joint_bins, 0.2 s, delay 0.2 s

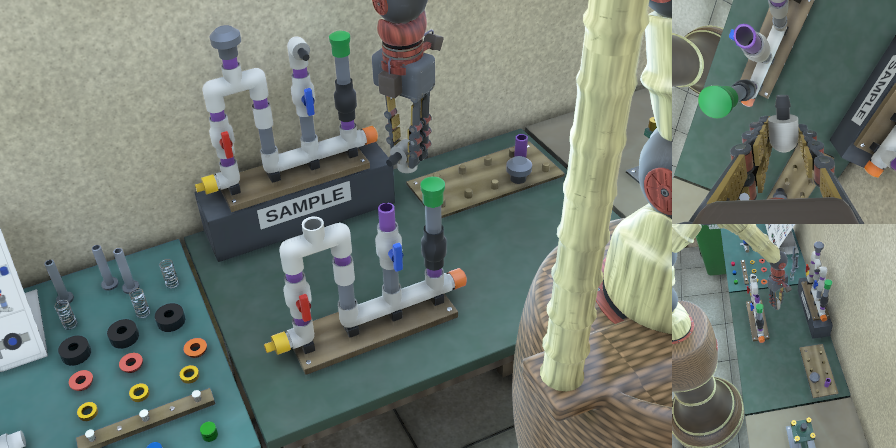R joints -15 15 29 101 0 35 -105, 530 136 298, 0 0 -100, 86 51 0, 32. Torso joints 411. Base. Camera -493 565 1087, 73 -21 -65, -34 -94 -9

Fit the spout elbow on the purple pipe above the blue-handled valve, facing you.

121 122 127 132 125 130 107 3 128 128 128 128
